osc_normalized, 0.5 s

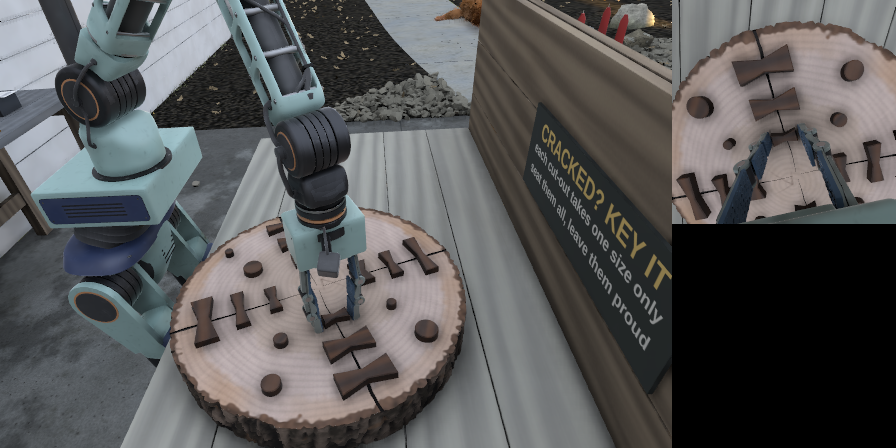R 435 -284 87, 1 0 -100, -91 -41 -1, 49. Base. Camera 501 -721 574, -9 80 -59, 100 5 -8

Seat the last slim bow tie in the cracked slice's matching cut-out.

[-0.097, 0.063, 0.214, 0.000, 0.000, 0.000, 0.28, 0.000, 0.000, 0.000]
